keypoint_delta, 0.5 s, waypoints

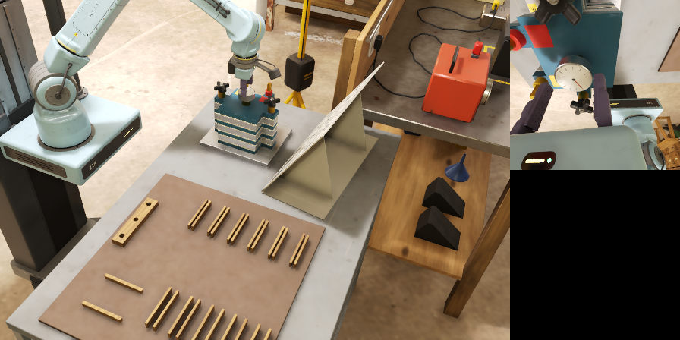R 0 761 1188, 0 100 0, -25 0 -97, 59. Base. Camera 962, 3 66 75, 100 -4 0

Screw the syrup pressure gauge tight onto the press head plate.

R459431499500501501500501501 B500500500
